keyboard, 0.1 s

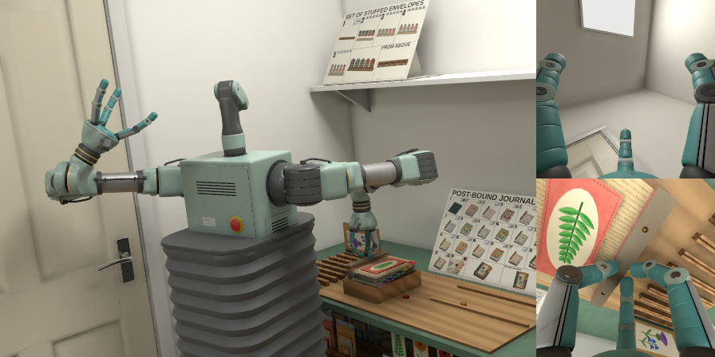R 250 638 1992, 0 100 0, -60 0 80, 14, tips 0 -18 145, 10 8 144, -11 8 143. L -360 36 1567, 64 -75 16, 76 64 -8, 142, tips 0 82 147, 71 -41 147, -71 -41 147. Base. Camera 756, -2 17 98, 99 11 0

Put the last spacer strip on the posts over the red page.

R> d1 f2 x14
